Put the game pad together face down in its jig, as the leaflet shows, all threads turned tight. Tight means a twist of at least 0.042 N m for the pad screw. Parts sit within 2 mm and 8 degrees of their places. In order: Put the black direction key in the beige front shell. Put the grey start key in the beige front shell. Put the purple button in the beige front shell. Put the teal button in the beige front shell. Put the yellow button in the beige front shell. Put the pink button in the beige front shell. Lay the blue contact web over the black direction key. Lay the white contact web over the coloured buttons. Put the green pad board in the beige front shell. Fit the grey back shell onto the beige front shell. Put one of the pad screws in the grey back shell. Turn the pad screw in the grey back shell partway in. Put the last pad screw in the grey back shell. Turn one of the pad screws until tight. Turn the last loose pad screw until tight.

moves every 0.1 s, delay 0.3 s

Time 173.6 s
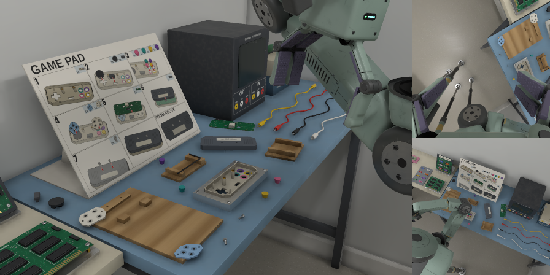C524 R535545380485599505454489588120e536522459

hold
B500503500
B500509500
B499518500
B499526500
B499533500
B499537500
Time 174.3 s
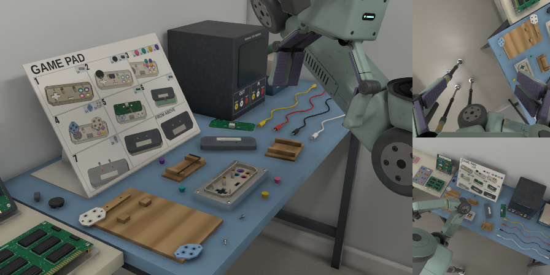C524 R533545378485599504454489588120e535522457

B499538500
B498537500
B499533500
B499528500
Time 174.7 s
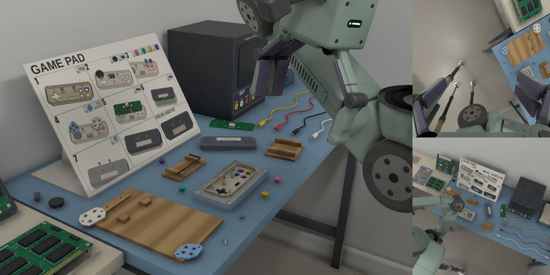C524 R524545364485599505454489588120e526522444

B499520500
B499509500
hold
hold
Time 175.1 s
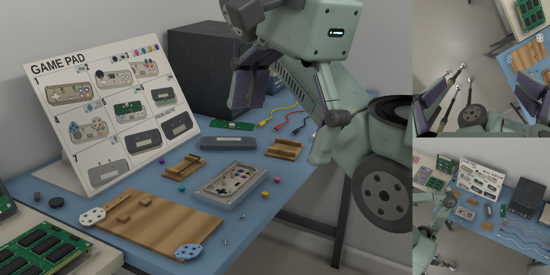C524 R518545355485599505454489588120e520522434

hold
hold
hold
R499500501500500500460
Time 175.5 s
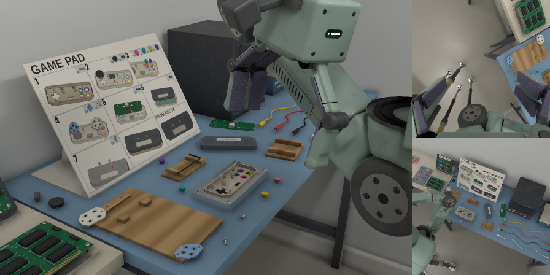C524 R518545355485599505454489588120e520522434

R496503504501498500460
R490507509503495501460
R482513517505491501460e503511512
R474518525507488502460e512512519
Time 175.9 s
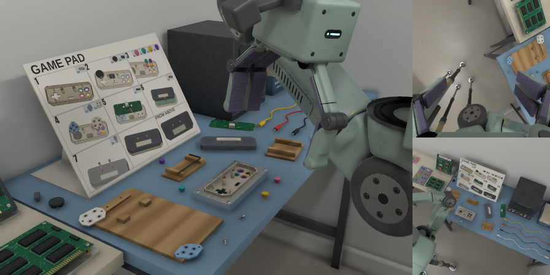C524 R518545356485599505454488588114e519523434

R469521531509486502460e516513522
R466523533510484503460e515516522
R465524534510483503460e514518522
R465524533509484503500e518515521
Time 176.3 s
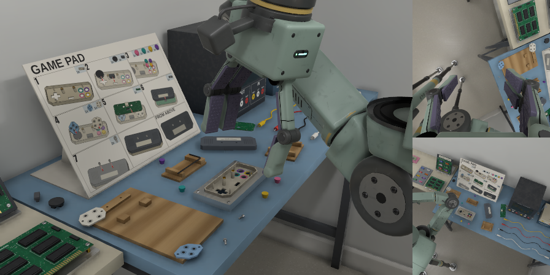C524 R508552365482598511441480578079e522528441

R465525534510484503500e528507520
R465525535510483503500e536500518
R465524535510483503500e532503517
R465524535510483504500e519514515
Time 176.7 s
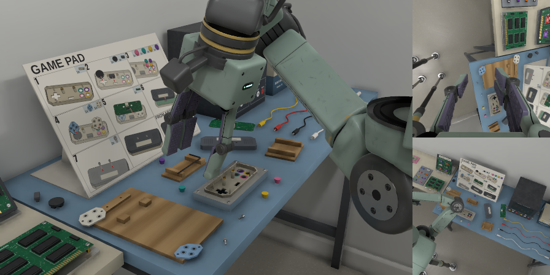C524 R494562379475595519426468559042e530534449

R465524534510483504500e516516514
R464525534510483504500e519512512
R465524534510483503500e517514512
R465524535510483503500
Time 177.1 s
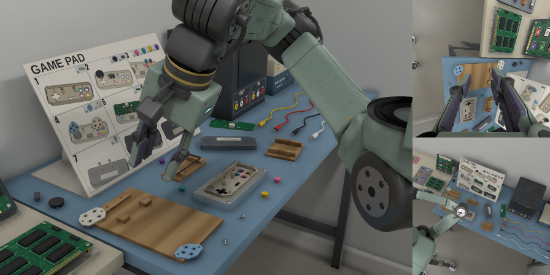C524 R479572393466591525416459534039e540538456

R464524535510483503500
R465525535510483504500
R464525535510483504500
R465524535510483503500
